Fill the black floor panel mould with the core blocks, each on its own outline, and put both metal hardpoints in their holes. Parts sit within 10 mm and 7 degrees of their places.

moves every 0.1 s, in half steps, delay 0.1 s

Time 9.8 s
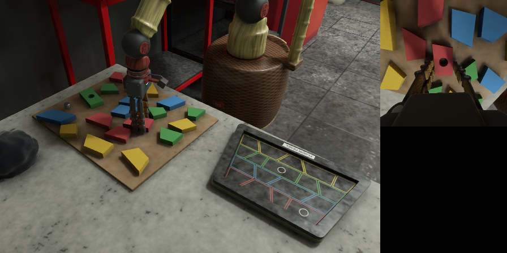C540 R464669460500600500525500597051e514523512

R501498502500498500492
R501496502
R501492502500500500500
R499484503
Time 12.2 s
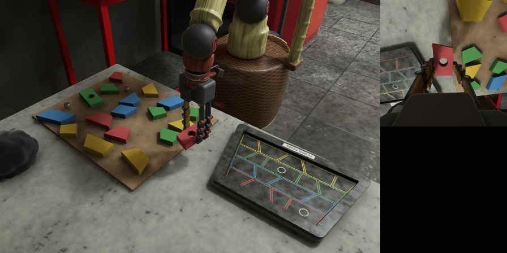C540 R510651426499600501423499564051e541517502

R564496458497460499500
R562496458499460498500
R561496456500460500500
R563498456500460500500
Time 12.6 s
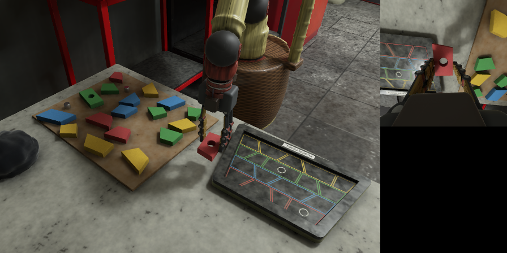C540 R523651416499600501408499539051e546519497

R563498456499460498500
R563496456499460498500
R561494456497460499500
R563494456498460501500
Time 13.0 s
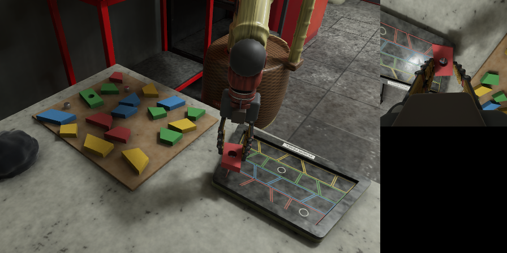C540 R537651406500600501401500511051e551522491

R564496458500460500500
R563498456499460498500
R561500456497460499500
R561500456497460499500
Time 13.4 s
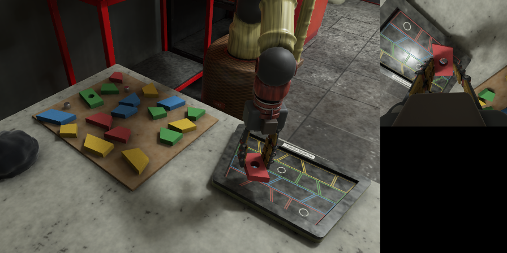C540 R550651396500600501402500482051e557526485

R564500458500460500500
R562504458500460500500
R560510459498460501500
R558512460497460499500
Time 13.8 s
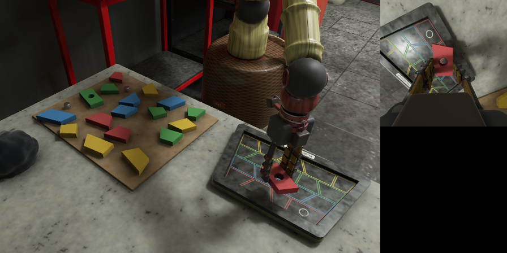C540 R563653387499600501411500454051e563532479

R551514464499460498500
R544516468499460498500
R535518478498460501500
R527516485498464501500
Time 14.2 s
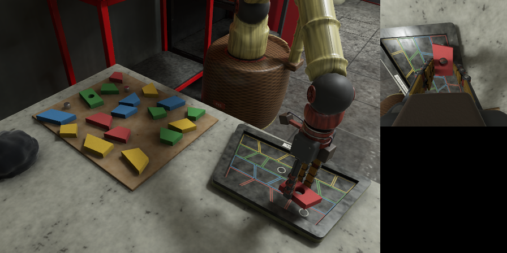C540 R573657379500600501428500431051e568539473

R515510493498474501500
R507504496499484498500
R502500499499492498500
R501500502500496500500
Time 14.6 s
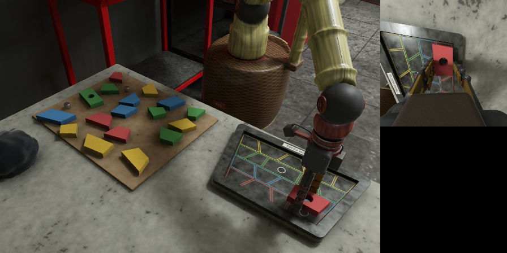C540 R576659377500600500441500419051e569542471

hold
hold
hold
hold
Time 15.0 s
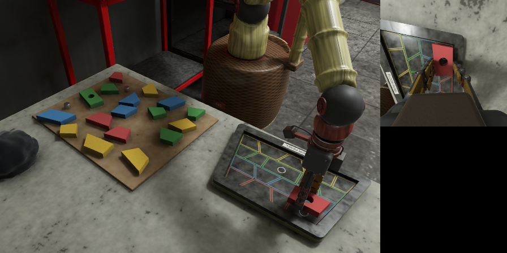C540 R576660377500600500442500419051e569542471

R500496500
R500500500
R499502498
R499502498
R499498498
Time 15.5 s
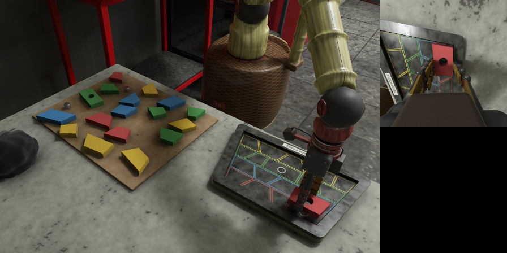C540 R576661376500600500442500419051e569543470

R500500500
R501502502
R501506502
R499508503
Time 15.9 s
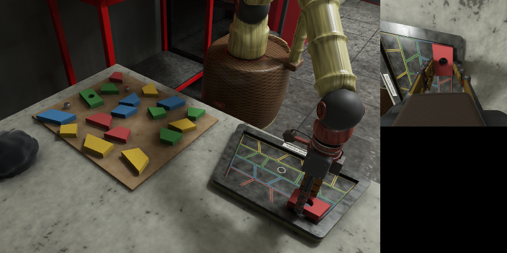C540 R576662376500600500442500419051e569544470

R499508504
R499508504
R501508502
R500506500
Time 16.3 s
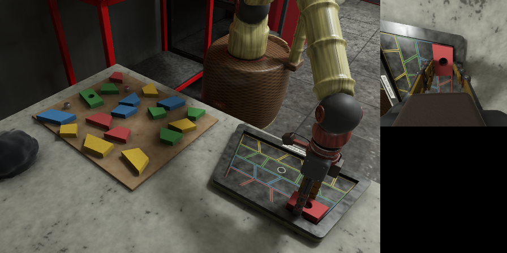C540 R576665376500600500442500419051e569545469

R500504500
R500502500
R499502503
R499496503
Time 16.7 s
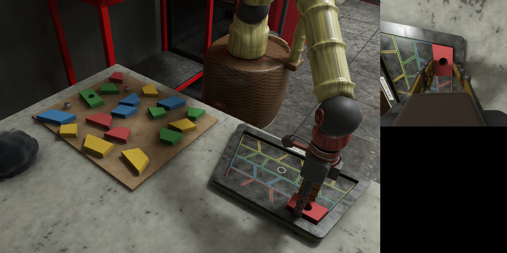C540 R576666375499600500442500419051e569546468

hold
hold
hold
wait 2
R500498506488500508500
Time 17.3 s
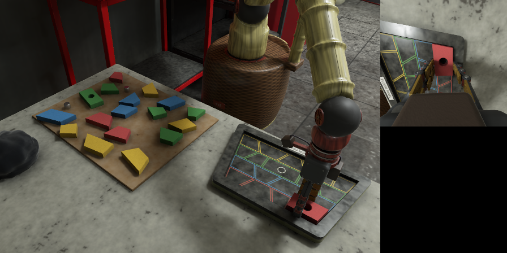C540 R576666375500600500442500419051e569546469

R503502508477500514510
R503500509481500513509
R502496506
hold
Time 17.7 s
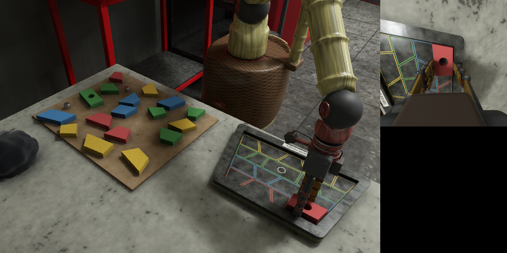C540 R576666377492599489442487419051e572541473

hold
hold
hold
hold
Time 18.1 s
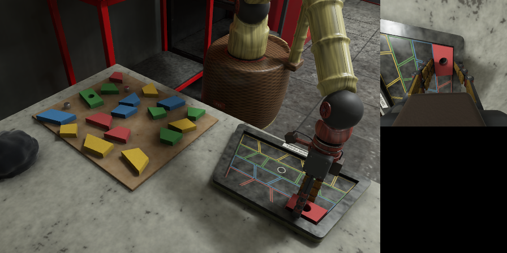C540 R576666376492599489442487419060e572541473

R499494503
R499486503
R497472505
R490450514500508500500
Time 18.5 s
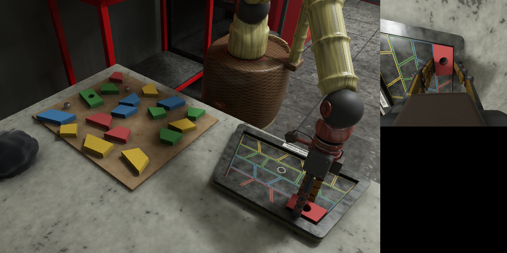C540 R576665376492599490442487419060e572540474

R476438529499518498500
R456442551499530498500
R435458570502536499500
R425476580504538499500
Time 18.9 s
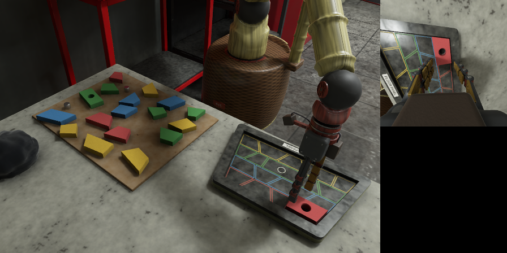C540 R570654384491599490431487429060e567530482

R424490582503540497500
R425496584501540497500
R423498587502540499500
R423496585502540499500
